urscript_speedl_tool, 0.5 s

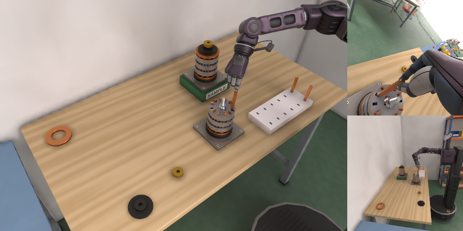R 215 646 755, -2 100 -6, -45 -6 -89, 0, tips 13 31 104, 14 44 106, 6 38 52, -8 34 48, -18 34 44. Base. Camera 891, 0 72 69, 100 0 0

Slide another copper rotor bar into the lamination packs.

speedl(in_tool([0.001, 0.002, 0.012, 0.00, 0.00, 0.00]), a=5)
rq_move(255)
set_thumb([0.000, 0.000, 0.000])
set_index([0.000, 0.000, 0.000])
set_middle([0.000, 0.000, 0.000])
set_ring([0.000, 0.000, 0.000])
set_little([0.000, 0.000, 0.000])
set_base([0.000, 0.000, 0.000])
